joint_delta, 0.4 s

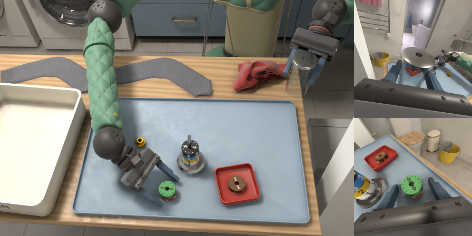R joints 81 13 -81 50 -54 56 -64, 1048 111 23, 8 81 -58, 100 -9 0, 77. L joints 127 77 -118 136 29 -54 -101, 714 349 259, 96 -8 -26, -9 -100 0, 57. Torso joints 507. Camera 1428 387 1023, -50 -29 -82, -42 90 -6

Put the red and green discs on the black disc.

R499496500496499499500460 L500500500500500500500490
